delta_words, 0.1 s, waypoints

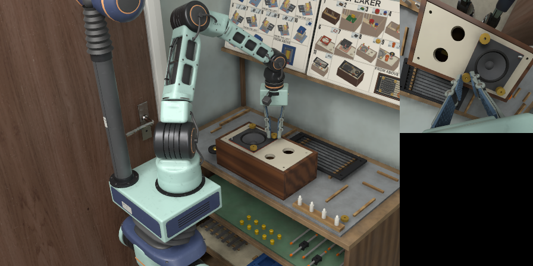R 199 939 1568, 0 100 0, -99 0 17, 22. Base. Camera 1090, -4 51 86, 100 7 0

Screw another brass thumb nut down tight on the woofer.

R up 1 away 1 tipaway 0 close 4 B500500500
